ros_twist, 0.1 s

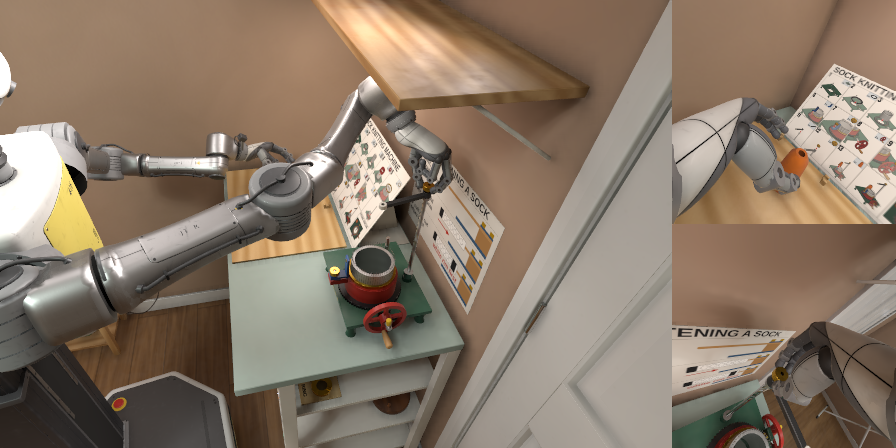R 827 -52 382, 7 -12 -99, 56 -82 13, 18, tips 16 33 134, 26 68 135, 7 67 134, -11 45 62. L 636 486 135, 64 -50 -57, -62 -79 0, 68, tips 12 -9 133, 26 -93 135, 7 -93 135, -11 -43 71. Base. Camera 345 -651 898, 30 69 -66, 93 -37 4

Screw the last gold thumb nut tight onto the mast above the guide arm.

right_twist: {linear: {x: 0.007, y: 0.004, z: -0.006}, angular: {x: -0.01, y: -0.02, z: 0.41}}
right_gripper: {position: 0.018}
right_thumb: {thumb_x: -0.001, thumb_y: -0.023, thumb_z: 0.001}
right_index: {index_x: 0.010, index_y: 0.013, index_z: 0.003}
right_middle: {middle_x: 0.000, middle_y: 0.013, middle_z: -0.007}
right_ring: {ring_x: 0.000, ring_y: 0.000, ring_z: 0.000}
left_twist: {linear: {x: 0.004, y: 0.003, z: -0.005}, angular: {x: 0.00, y: 0.00, z: 0.00}}
left_gripper: {position: 0.068}
left_thumb: {thumb_x: 0.000, thumb_y: 0.000, thumb_z: 0.000}
left_index: {index_x: 0.000, index_y: 0.000, index_z: 0.000}
left_middle: {middle_x: 0.000, middle_y: 0.000, middle_z: 0.000}
left_ring: {ring_x: 0.000, ring_y: 0.000, ring_z: 0.000}
cmd_vel: {linear: {x: 0.000, y: 0.000}, angular: {z: 0.00}}
